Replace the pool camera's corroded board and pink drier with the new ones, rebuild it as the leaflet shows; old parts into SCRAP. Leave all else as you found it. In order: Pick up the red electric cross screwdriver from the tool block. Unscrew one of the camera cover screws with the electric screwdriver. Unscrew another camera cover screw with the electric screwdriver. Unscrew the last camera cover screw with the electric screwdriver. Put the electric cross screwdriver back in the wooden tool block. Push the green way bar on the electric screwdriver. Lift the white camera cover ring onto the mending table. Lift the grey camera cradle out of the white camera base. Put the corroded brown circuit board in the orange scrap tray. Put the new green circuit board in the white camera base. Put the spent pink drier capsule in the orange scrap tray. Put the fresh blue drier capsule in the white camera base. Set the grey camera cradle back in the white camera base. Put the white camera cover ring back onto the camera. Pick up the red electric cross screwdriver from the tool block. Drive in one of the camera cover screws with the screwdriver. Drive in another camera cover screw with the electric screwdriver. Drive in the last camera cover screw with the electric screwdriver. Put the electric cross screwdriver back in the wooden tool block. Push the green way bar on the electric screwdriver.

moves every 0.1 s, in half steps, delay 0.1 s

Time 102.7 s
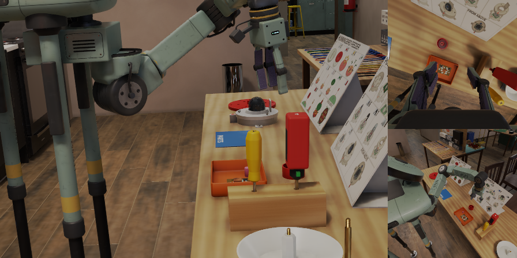C515 R543561560513599505529501404066e516523646

R487500367498528496500e551516384
R486504371499526497500
R485502373498526496500
R487504381498526496500
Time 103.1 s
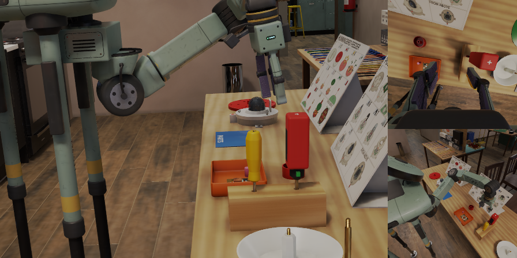C515 R539561533515599503510501400066e526524621

R489504397498522496500
R494502437499512497500
hold
hold
